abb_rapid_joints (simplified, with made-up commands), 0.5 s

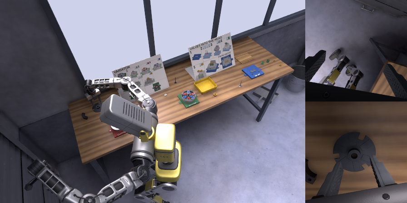R joints 86 52 -83 61 -94 92 57, 537 -419 66, 0 0 -100, -75 -66 0, 52. L joints 131 46 -113 78 -65 104 -114, 471 308 286, 0 0 -100, 61 -80 0, 110. Torso joints 346. Base. Camera -169 616 1371, 15 -62 -77, -99 -12 -9
T_ROB_R: MoveAbsJ [85.7,51.7,-83.1,60.7,-94.0,91.8,57.1], v10, fine, tool0;
T_ROB_R: g_MoveTo 51.6;
T_ROB_L: MoveAbsJ [131.2,46.4,-113.0,77.8,-64.8,103.9,-114.0], v10, fine, tool0;
T_ROB_L: g_MoveTo 110.0;
Set_torso [345.7];
Set_base [0.0,0.0,0.0];

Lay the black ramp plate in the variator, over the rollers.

T_ROB_R: MoveAbsJ [83.9,51.0,-83.3,60.1,-94.3,89.8,57.3], v40, fine, tool0;
